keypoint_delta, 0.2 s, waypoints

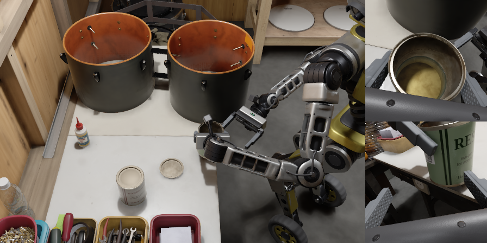R 193 1104 908, -68 17 -71, -73 0 69, 110. L 100 1061 885, 0 59 81, 100 0 0, 91. Camera 1164, 0 75 66, 100 0 0

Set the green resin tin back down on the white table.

R501500500499499500499499500 L471497512471501509492501489
